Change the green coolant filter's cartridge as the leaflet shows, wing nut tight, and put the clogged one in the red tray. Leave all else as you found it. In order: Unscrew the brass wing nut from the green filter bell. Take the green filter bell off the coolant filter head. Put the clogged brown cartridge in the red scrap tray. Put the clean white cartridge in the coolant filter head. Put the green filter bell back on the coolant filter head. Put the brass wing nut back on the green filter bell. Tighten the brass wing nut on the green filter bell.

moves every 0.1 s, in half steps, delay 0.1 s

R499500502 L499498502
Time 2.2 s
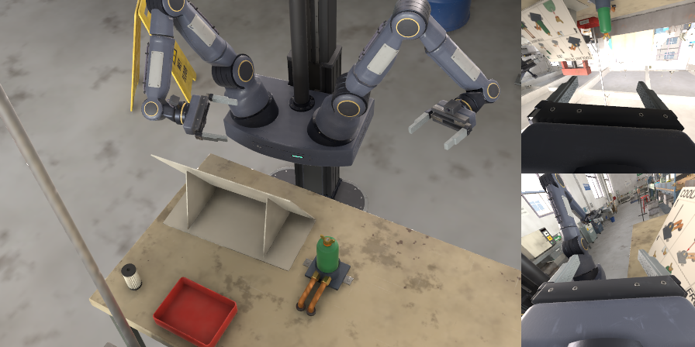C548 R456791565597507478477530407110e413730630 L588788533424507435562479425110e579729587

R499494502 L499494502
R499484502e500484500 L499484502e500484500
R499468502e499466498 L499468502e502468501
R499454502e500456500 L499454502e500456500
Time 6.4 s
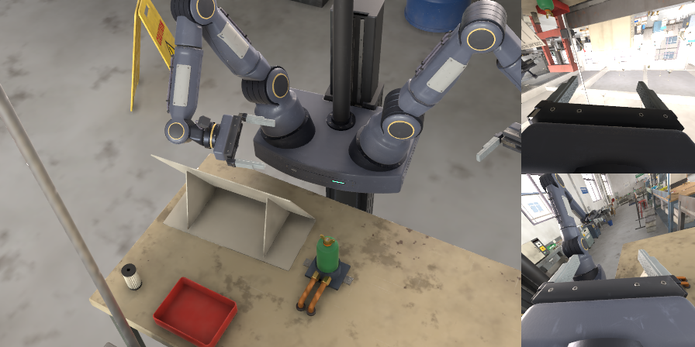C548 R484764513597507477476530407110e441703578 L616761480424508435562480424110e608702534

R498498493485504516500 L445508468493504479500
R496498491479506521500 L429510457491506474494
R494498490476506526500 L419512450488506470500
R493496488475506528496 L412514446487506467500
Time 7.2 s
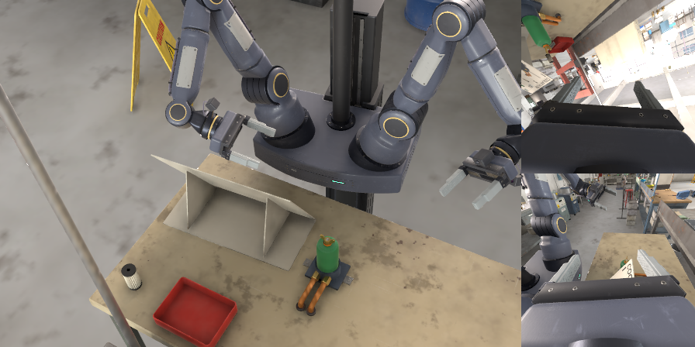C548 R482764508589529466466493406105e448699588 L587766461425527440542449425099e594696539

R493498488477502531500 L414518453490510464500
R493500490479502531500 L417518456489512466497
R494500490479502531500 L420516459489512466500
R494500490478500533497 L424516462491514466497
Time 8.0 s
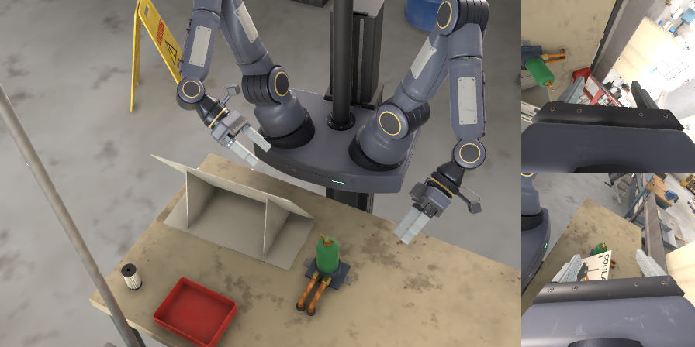C548 R480764502571552452479451416102e454698599 L553775443434554447497428430087e598697538

R494502492484496533500 L435518479493518467500
R492502491484494535500 L438518482492520469497
R492504491486494535500 L442518485494520469500
R493504494488494536496 L445520490496520470497
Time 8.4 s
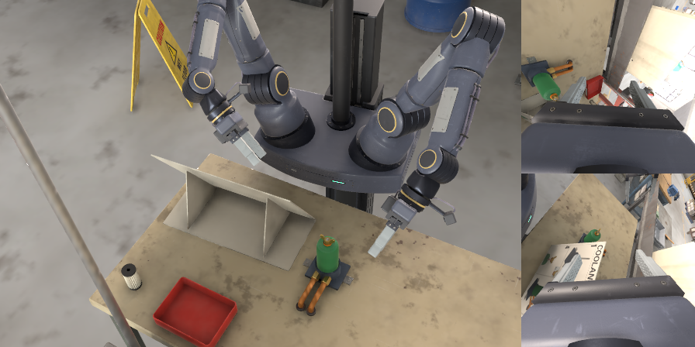C548 R478764500558562447495437422101e456698603 L539779438442566453471429436081e604701527

R493504496488494534500 L449522498498522470500
R493504496488492534500 L453522503500522471496
R493506494490492537500 L457522506501522469500
R493506494492492537500 L462524510501522469497e473512457
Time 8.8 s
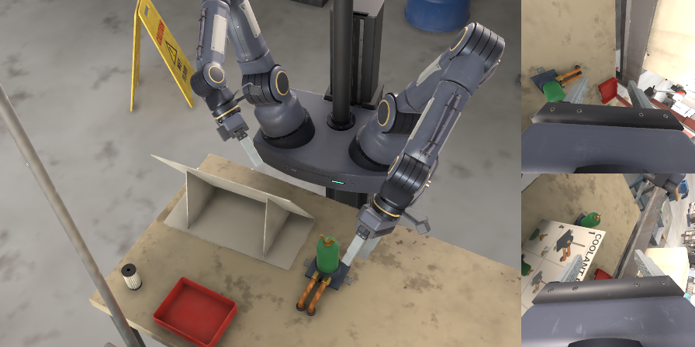C548 R477766498544570443516432429097e457698605 L528784437450578461446437444074e600704516

R493504496492490537500 L464524517500524471500
R493504496494490536497 L469524522501524473496
R493506496496490536500 L471524529504526472500
R493508496496490536500 L476526533506526473497
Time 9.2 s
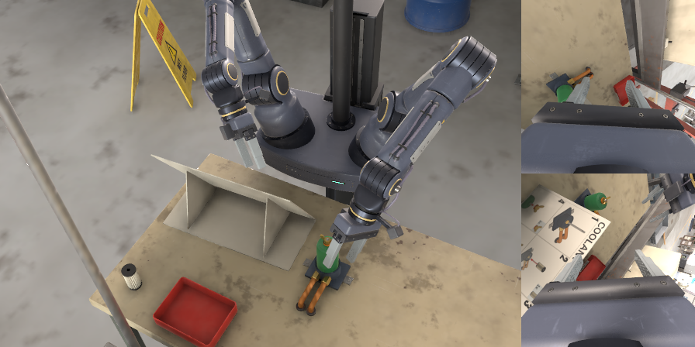C548 R475767497528576442539435434097e457699606 L520789440462587469426451454067e594706507

R494508498496490536497 L481526538508526473500
R494506498498488537500 L485526546509526476496
R494508498500488537500 L489526553509526476500
R492508498502490536500 L494528559511526476496
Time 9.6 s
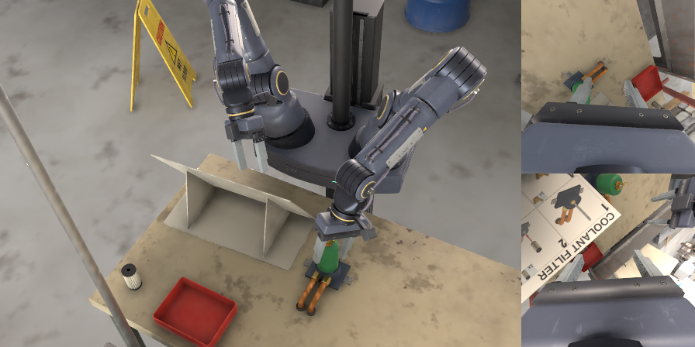C548 R473769496512580441560447440093e456698604 L516795447475595480410469468060e588708502

R492510498502488536500 L500530566513528475500
R492508498504488537496 L503530570513526477497
R494510500504488537500 L506526568512524479500
R494508500507488535500 L507522562511520482500
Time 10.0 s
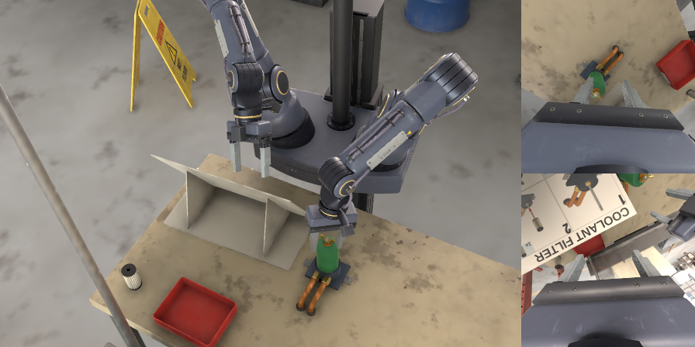C548 R472771495496582443576466445089e454698600 L515801460489599492402488484053e583709499

R494510500509488536500 L505516547510516486500
R494510498507488535500 L505512533507510490500
R496508499505490533500 L501506517504506495500
R496506501506492529500
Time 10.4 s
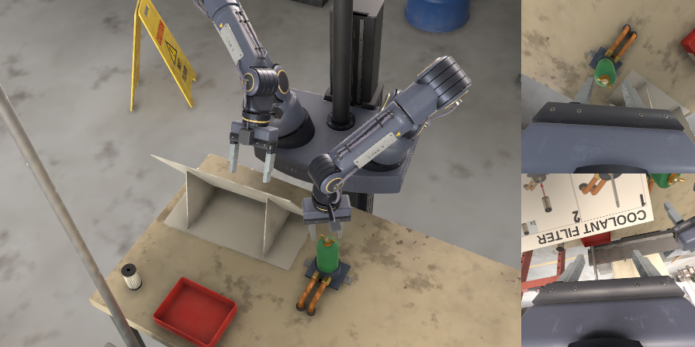C548 R470773494479582446587490451089e452698593 L516805470499600500400499496053e580709498

R496504501506492523500 L501498502
R498504501504494516500
hold
hold
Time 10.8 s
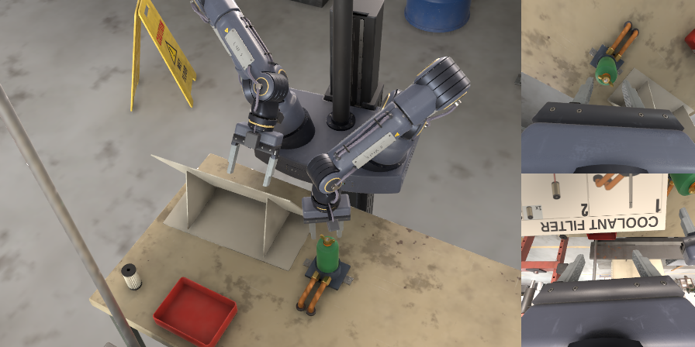C548 R469774494469579448590506456089e451698587 L516805471500600500400500497053e580709498

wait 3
R501498504
L501498504
hold
hold
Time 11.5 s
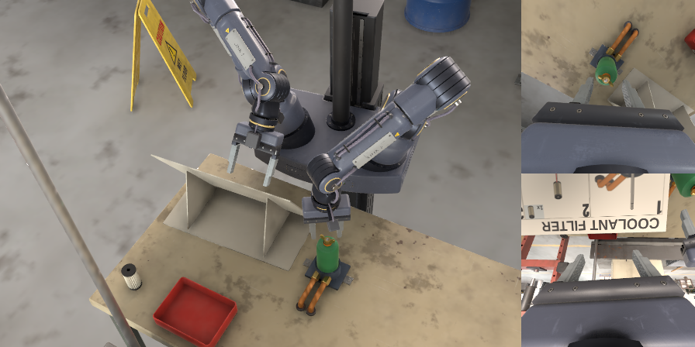C548 R469774494468579448590507456089e452698588 L516805471500600500400500497053e580709498

hold
R502498501512468522500 L507516510
R502498499527434545500 L515530515e505506491
R502500499532418555500 L518534503
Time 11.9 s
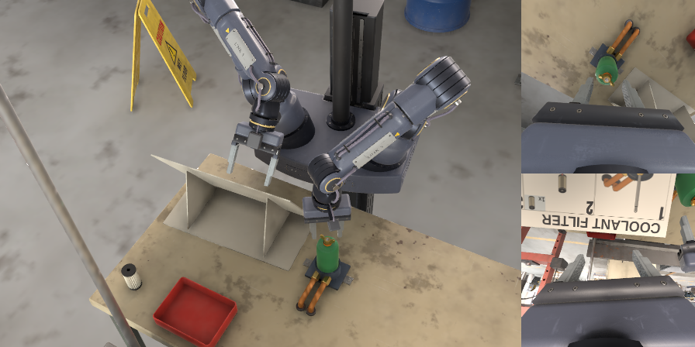C548 R470774494468579447594519471089e451698587 L517808472500600500400500497053e580709498

R502500501534418555500 L515528484
R501500502534418555500 L522526473
R499498502534418555500 L532526474
R501498502534416555500 L543516487
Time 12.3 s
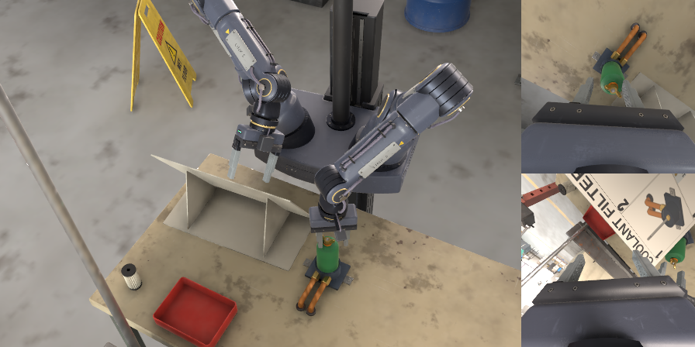C548 R470775494468579448577554534089e451698586 L521814468500600500400500497053e581712495

R501498502532418555500 L545504504
R501498502532418555500 L538498527
R499498502534418555500 L524498546
R499498502535418554500 L507498556
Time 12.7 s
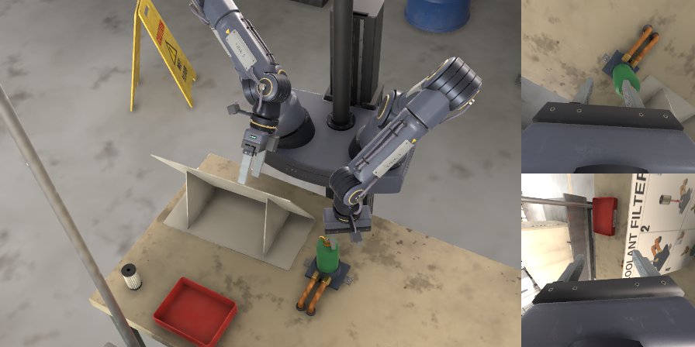C548 R470774494468579447518560578089e451698586 L529815470500600500400500497053e585710497

R501498502534418555500 L486498556
R501500504532418555500 L468498541
R499500504533418553500 L457498519
R499498502533418553500 L456498494
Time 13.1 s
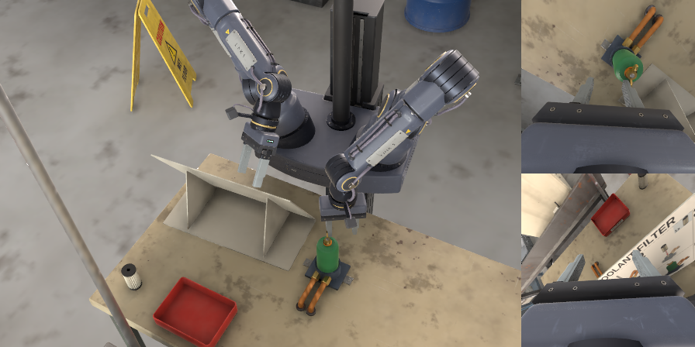C548 R470775494468579448450533580089e450698586 L526815479500600500400500496052e584708500

R499498502531424551500 L460498472e478520469
R499500502520452533500 L480498455e492522471
L499498446
L522498452
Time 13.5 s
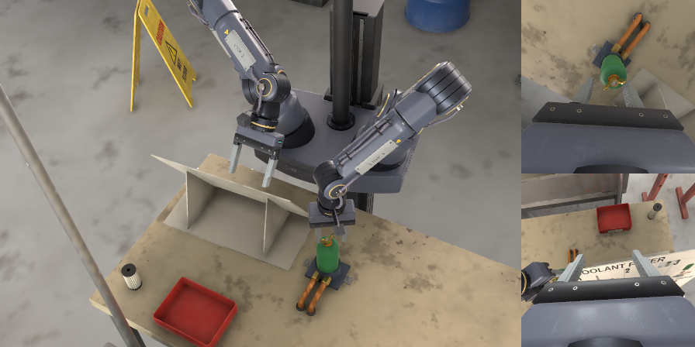C548 R470775494468579448415500552089e450699586 L520815473500600500400500497053e580711495

L536498469
L545498494
L545498517
L535500539
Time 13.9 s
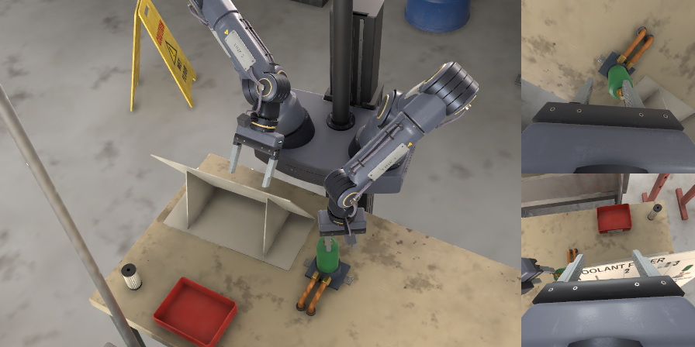C548 R470775494468579448415500552089e450699586 L526815468500600500400500497054e584712495

L518500553
L495500555
L475498551
L461498528
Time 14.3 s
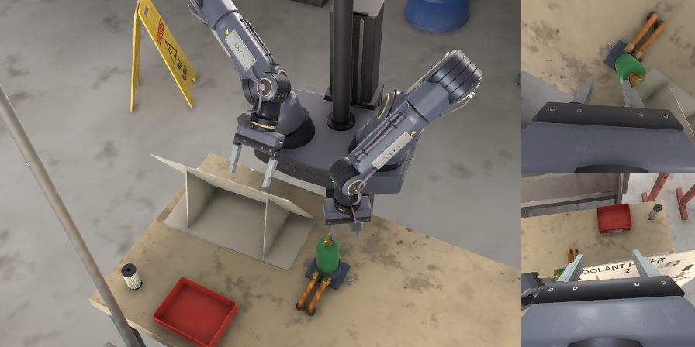C548 R470774494468579448415500552089e450699586 L529815477500600500400500497053e586708501

L453498505
L460498478
L470498458
L492498448e499520475
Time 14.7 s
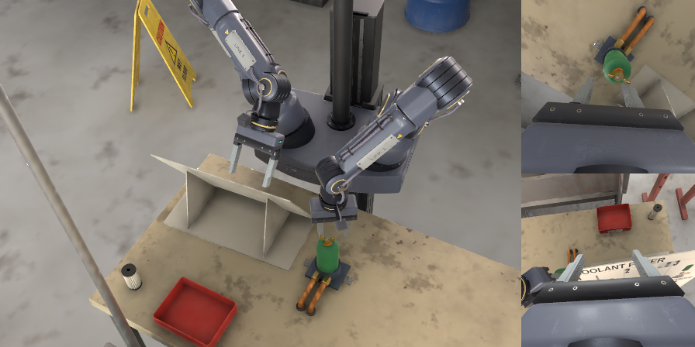C548 R470775494468579448415500552089e450699586 L521815477500600500400500497053e581709498

L513498448
L532498461
L542498483
L545498509
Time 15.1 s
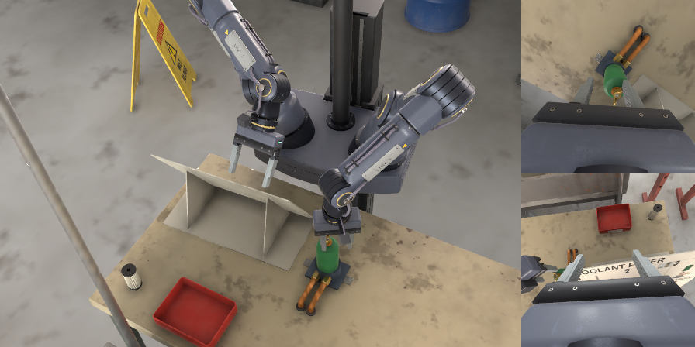C548 R470775494468579448415500552089e450699586 L523815468500600500400500497053e582712494

L541500530
L526500549
L506500558
L482498555
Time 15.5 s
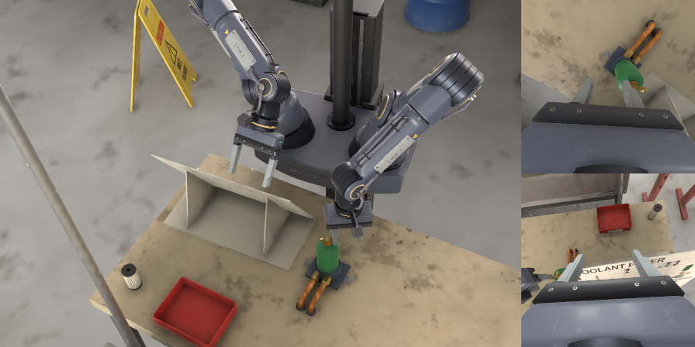C548 R470775494468579448415500552089e450699586 L530815473500600500400500496053e587709499

L464498540
L455498512
L455498489
L466498465
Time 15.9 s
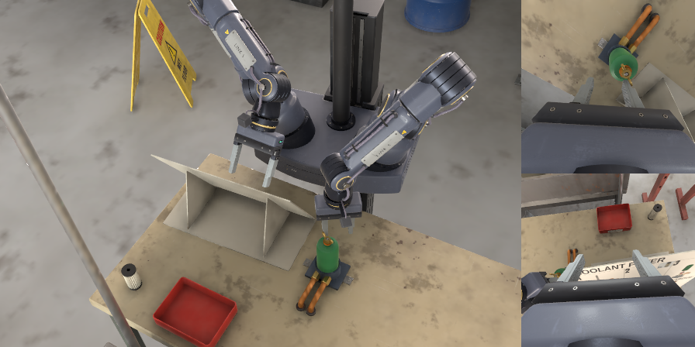C548 R470774494468579448415500552089e450699586 L523815479500600500400500496053e583708500

L483498451e492520471
L505498447e506516479
L524498453e515510490
L541498474e524500505
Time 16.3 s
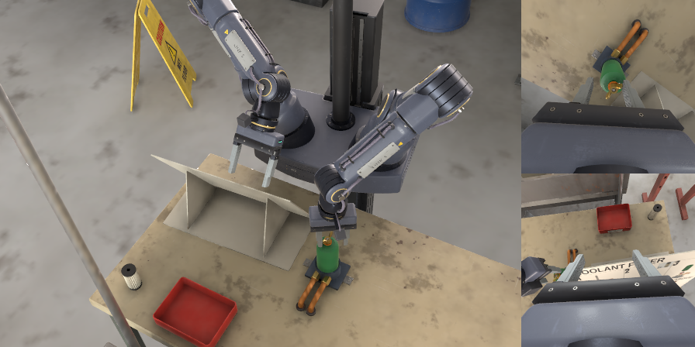C548 R470775494468579448415500552089e450698586 L521814470500600500400500497053e581712494

L547498497e529492516
L541498524e526486524
L531500544
L511498555
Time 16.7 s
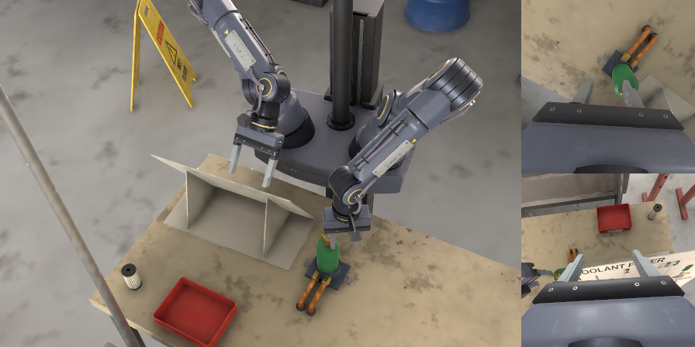C548 R470775494468579448415500552089e450699586 L529814470500600500400500497053e586711497

L490498555
L470498546
L458498523
L455500498
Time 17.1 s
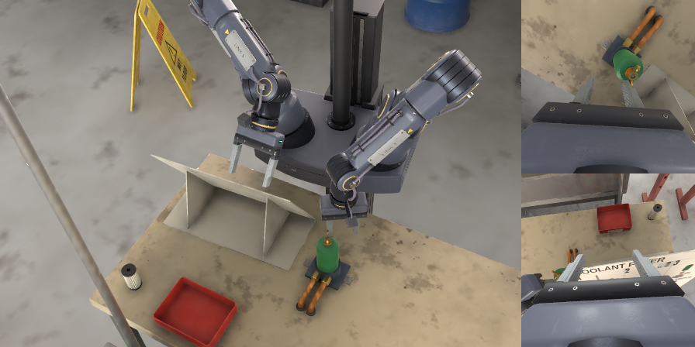C548 R470774494468579448415500552089e450699586 L526814479500600500400500496053e585708501

L460498474
L477498456
L496498447
L517498449
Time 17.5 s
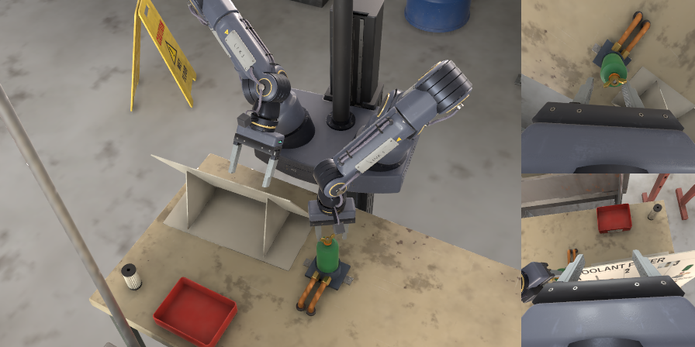C548 R470775494468579448415500552089e450699586 L520814474500600500400500497053e580711496

L531498463
L526498480
hold
hold
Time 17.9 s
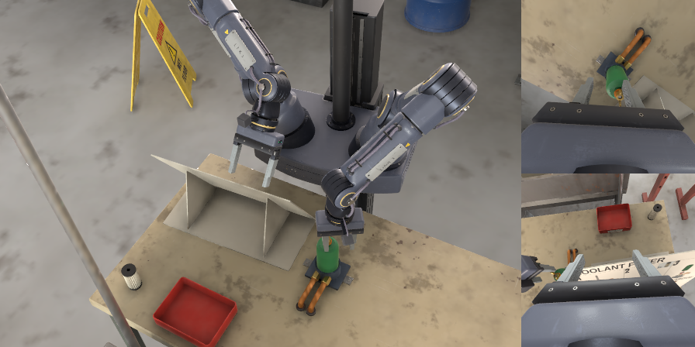C548 R470774494468579448415500552089e450699586 L524814467500600500400500497053e583712495

hold
L478500510
L457502519
L460502530e476506489
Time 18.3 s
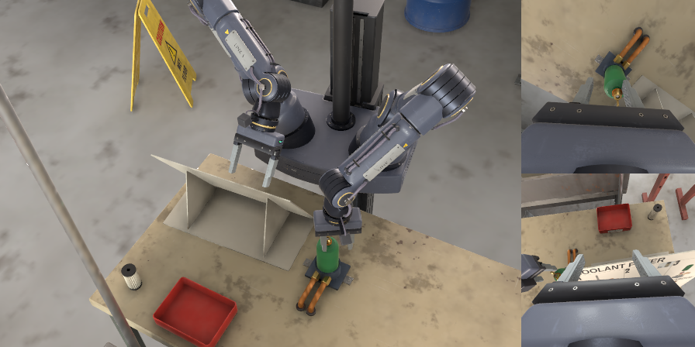C548 R470774494468579448415500552089e450699586 L521814468500600500400500497053e582712494

L479502538
L494500527
L499498512
hold
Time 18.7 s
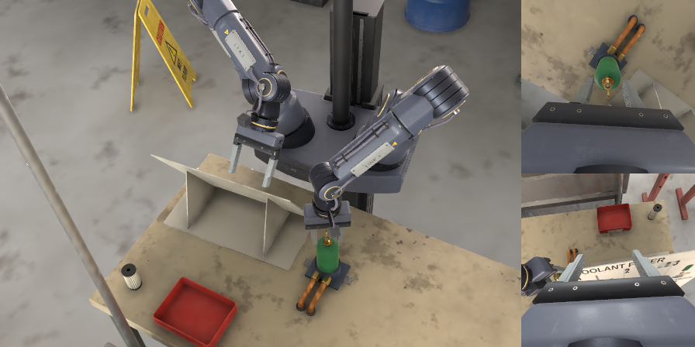C548 R470774494468579448415500552089e450698586 L517815473500600500400500497053e578712494

L501498502500500500460
L501500502500500500460
L499500502500500500460
hold
L501498502500500500463
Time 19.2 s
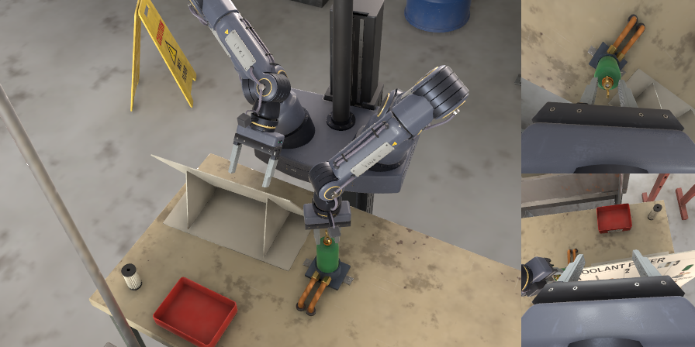C548 R470775494468579448415500552089e450698586 L517815473500600500400500497030e578712494

L501498502
hold
hold
L499498502500494500500
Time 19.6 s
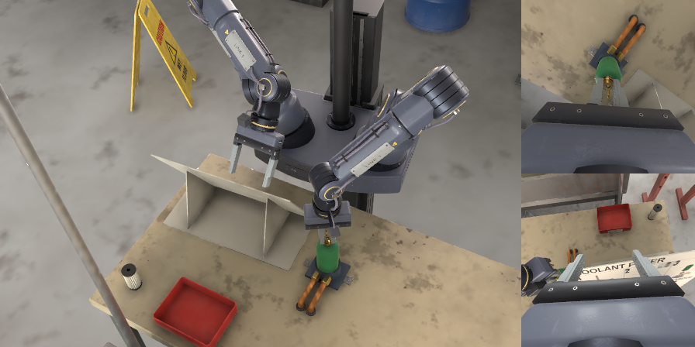C548 R470775494468579448415500552089e450698586 L517815473500600500400500497016e578712494

L499498502500464500500
L499498502499430502500
L499498502499406502500
L499498502500394500500
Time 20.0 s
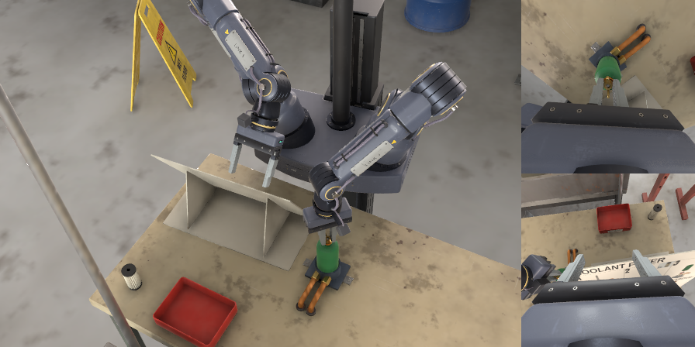C548 R470774494468579448415500552089e450698586 L517815473500600500407500463016e577711495

L499498502500392500500e483490516
L498498501498392499500
L498498501498388501500
L499498502499390502500
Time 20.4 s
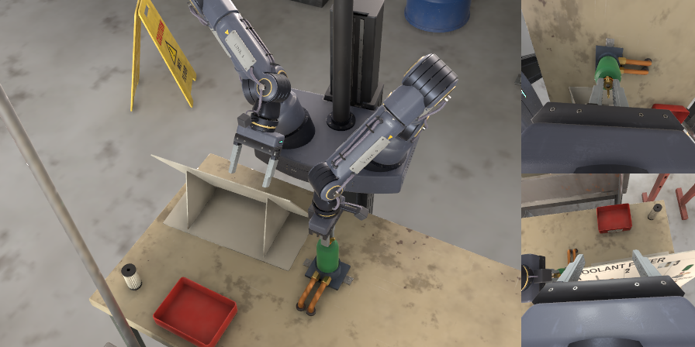C548 R470775494468579448415500552089e450699586 L517815473501600500459501409016e573708499

L499496502499404502500e488490513
L498496501500424500500
L498492501498456499500
L498488501
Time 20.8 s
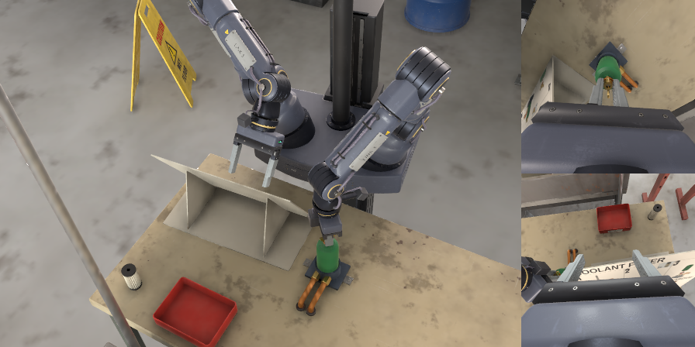C548 R470774494468579448415500552089e450698586 L517814473501600501521500402016e570706502

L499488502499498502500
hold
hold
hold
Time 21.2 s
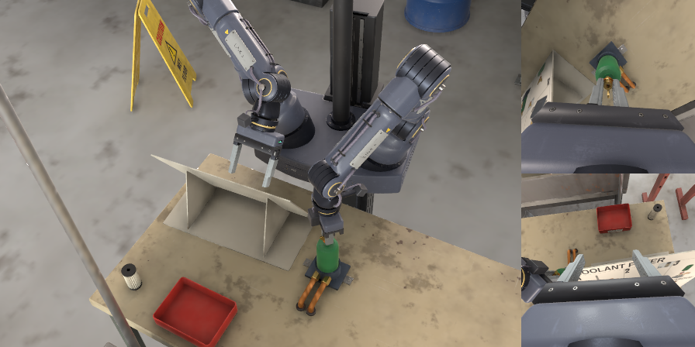C548 R470775494468579448415500552089e450698586 L517813473500600500525500403016e570705503

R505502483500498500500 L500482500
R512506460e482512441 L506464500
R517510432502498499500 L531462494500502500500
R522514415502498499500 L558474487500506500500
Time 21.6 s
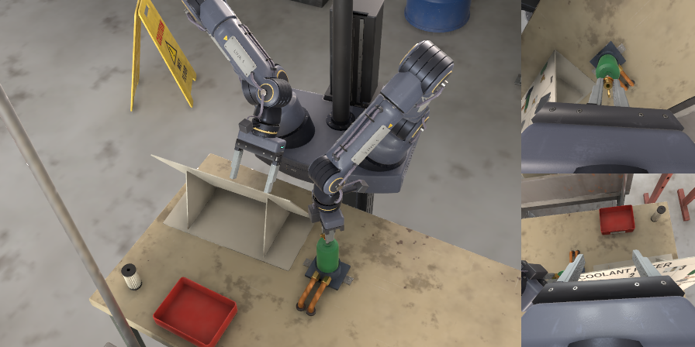C548 R471776488469579448414500552089e448699580 L518808473500600500524500403017e572704505

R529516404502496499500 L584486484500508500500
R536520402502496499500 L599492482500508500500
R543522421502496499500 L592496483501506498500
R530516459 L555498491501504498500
